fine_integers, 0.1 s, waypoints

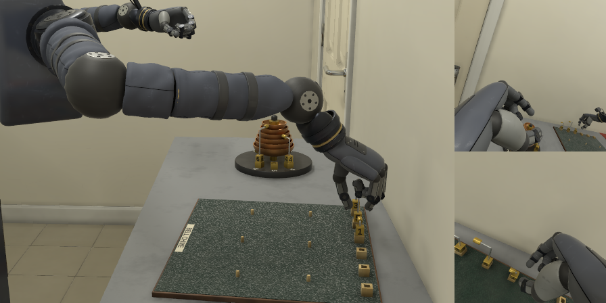R 441 -640 88, 12 17 -98, 81 -58 0, 9, tips 15 30 124, 15 64 125, 6 44 74, -10 40 66, -21 39 60. L 436 69 310, -14 -92 -36, -91 27 -33, 11, tips 15 -28 124, 15 -65 126, 6 -43 74, -10 -40 67, -21 -39 59. Base. Camera -248 -1460 491, 45 85 -29, 88 -47 0
44117,-63965,8763,-26976,-13877,-2857,884,1544,3015,12424,1503,6433,12532,609,4364,7409,-974,4037,6588,-2126,3911,5956,43572,6931,31032,10726,-18338,11365,1124,1471,-2810,12406,1542,-6521,12555,583,-4346,7418,-1017,-4017,6651,-2115,-3928,5916,0,0,0

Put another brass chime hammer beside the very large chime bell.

44779,-64246,8500,-27023,-13899,-2858,839,1553,3024,12428,1576,6336,12524,580,4332,7359,-981,4106,6582,-2062,3883,5970,43573,6960,31034,10745,-18312,11395,1178,1491,-2859,12413,1527,-6504,12549,570,-4353,7435,-1031,-4012,6607,-2074,-3931,5933,1,-2,-1
